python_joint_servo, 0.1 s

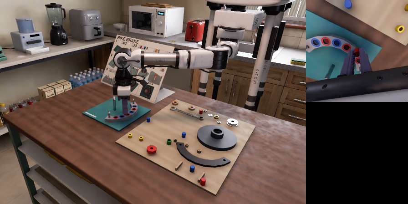R joints -16 96 92 69 84 90 -2, 837 -200 66, -1 0 -100, 77 64 -1, 13. Torso joints 651. Base. Camera 1441 361 536, -73 -51 -46, -58 81 2
arm.servo_j([-0.283, 1.668, 1.606, 1.208, 1.460, 1.579, -0.042])
arm.gripper.move(0.013)
torso.move(0.651)
base.move(0.000, 0.000, 0.000)

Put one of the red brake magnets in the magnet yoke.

arm.servo_j([-0.166, 1.657, 1.623, 1.042, 1.471, 1.571, -0.097])
arm.gripper.move(0.000)
